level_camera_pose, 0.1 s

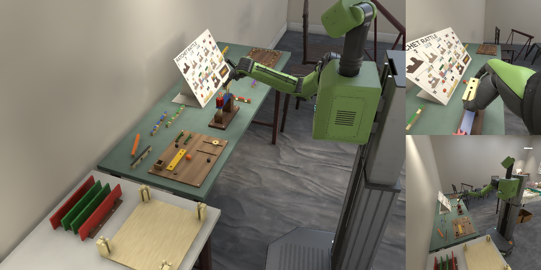R 80 945 1657, -52 82 23, 42 0 91, 40, tips 15 9 124, 15 85 126, 7 45 63, -11 43 55. Base. Camera 1131, -3 61 79, 100 5 0
R520736664448582523542500591040t500500500i500500500m500500500r500500500 B500500500

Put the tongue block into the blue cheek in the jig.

R520737664448582523542500591025t501511499i501489499m500499500
